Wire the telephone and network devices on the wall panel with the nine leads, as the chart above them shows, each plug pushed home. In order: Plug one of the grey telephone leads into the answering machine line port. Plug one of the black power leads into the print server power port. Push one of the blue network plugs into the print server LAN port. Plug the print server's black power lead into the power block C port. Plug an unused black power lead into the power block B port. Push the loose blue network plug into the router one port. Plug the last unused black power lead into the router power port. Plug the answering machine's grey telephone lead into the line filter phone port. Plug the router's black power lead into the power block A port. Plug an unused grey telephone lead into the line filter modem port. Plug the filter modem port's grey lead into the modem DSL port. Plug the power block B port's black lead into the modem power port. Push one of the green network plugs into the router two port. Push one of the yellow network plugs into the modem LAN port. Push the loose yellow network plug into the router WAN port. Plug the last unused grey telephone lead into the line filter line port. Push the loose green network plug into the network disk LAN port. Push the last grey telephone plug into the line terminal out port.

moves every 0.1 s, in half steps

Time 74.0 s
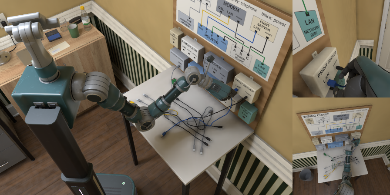C550 R584745463562570537559490420012t515528625i515566625m506544572r490541564l478540558e476765442

R429466469502512501500m500500502r500500501e478512499
R414474475501520503500r500499501e471514506
R418506486501528503500t500505500i500496500r500499501e456518514
R440552496503532504500r500499501e443520517
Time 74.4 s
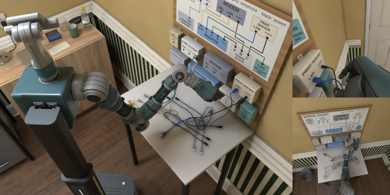C550 R567743457566570528545492411009t515530625i515565625m506543574r490541565l478540559e469768443

R464586501503534504500t500505500i500496500e442518519
R481600502503536504500t499505500i500495500e452512522
R490600502503536504500t499504500e464506525
R494598504504536502500t499505500i500495500e476502528
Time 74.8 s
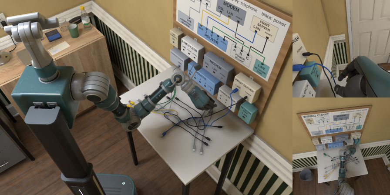C550 R564763457569571512522495403001t515535625i516559625m506543574r490540566l478540559e458771447

R495596502504536502500t500505500i500495500e486498529
R496598503505536503500t500505500i500495500e495494529
R500600500505534503500t501505500i501495500
R502602501504530502500t500503500i500495500
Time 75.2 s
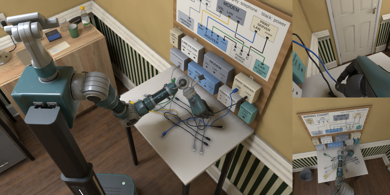C550 R564784457570572497497498400000t515541625i516554626m506544574r490540566l478540559e456770453

R504596500504526502500t501509497i502490497m500500499r500500499
R507584499504520502500t502521491i504479490m500500497r500500497l501500498
R513564495502514501500t503525489i505476488
R519546493t502516494i503485494m500500497r500500497l501501497
